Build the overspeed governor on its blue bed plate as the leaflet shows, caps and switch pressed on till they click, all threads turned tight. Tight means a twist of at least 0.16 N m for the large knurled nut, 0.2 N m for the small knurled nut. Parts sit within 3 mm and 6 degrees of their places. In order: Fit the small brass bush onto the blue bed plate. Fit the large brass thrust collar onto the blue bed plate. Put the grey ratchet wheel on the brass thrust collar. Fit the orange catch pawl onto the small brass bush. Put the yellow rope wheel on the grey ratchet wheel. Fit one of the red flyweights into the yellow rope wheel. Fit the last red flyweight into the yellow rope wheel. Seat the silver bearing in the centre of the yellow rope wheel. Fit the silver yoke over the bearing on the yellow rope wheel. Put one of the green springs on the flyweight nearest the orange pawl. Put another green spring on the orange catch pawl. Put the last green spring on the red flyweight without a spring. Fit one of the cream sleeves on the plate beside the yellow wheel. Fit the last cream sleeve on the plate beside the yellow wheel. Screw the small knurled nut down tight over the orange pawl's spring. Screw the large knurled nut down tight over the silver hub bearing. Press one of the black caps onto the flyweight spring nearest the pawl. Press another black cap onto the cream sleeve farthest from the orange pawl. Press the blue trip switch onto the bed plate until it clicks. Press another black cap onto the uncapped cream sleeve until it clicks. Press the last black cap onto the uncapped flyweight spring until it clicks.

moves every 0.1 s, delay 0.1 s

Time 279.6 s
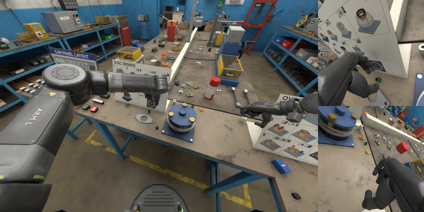C546 R611608330500600499449500586026t516518606i516575608m506543574r490540566l478539559e638552235 L489617371499600499547500412032t515477624i523430625m506430625r490460566l478461560e434545312 E500545

L475536507501481499500
L489520502
L497507500500497500500
L500499499
hold
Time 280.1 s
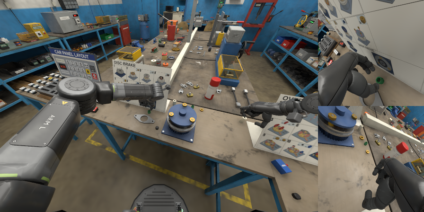C546 R612608330500600499449500586026t516518606i516575608m506543574r490540566l478539559e638551235 L481630373500600500566500425032t515477624i523430625m506430625r490460566l478461560e435556312 E500545

hold
L499506499
L499514498
L499518498e505508500
L499515498501500500500
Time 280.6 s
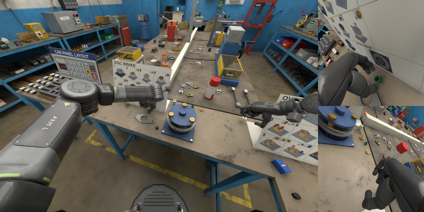C546 R611608330500600499449500586026t516518606i516575608m506543574r490540566l478539559e638552235 L481634373500600500566500425032t515477624i523430625m506430625r490460566l478461560e435557312 E500545

L499512499
L499509499t500497500i500502500m500502500
L498505499t500495500i500504500m500504500
L499503499t500495500m500504500
L499502499t500495500i500504500m500504500
